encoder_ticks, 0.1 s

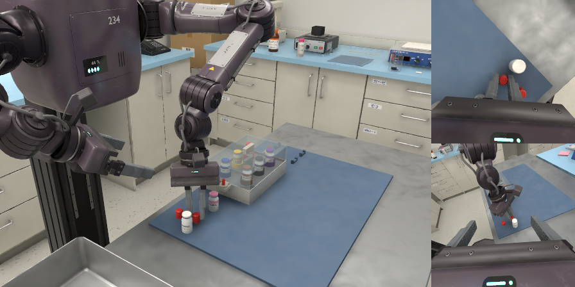R joints -19 59 24 137 -67 20 -120, 351 -143 1072, 19 84 -51, 95 -28 -11, 110. L joints 93 21 -118 112 -49 -18 -55, 402 -9 881, 19 -23 -95, -77 -64 0, 17. Torso joints 775. Base. Camera 868 -600 1420, -52 74 -43, 82 57 0
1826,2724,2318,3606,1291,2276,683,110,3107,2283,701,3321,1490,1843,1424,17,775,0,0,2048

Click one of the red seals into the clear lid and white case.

1826,2723,2319,3607,1291,2276,683,110,3151,2308,726,3358,1460,1882,1421,11,775,0,0,2048
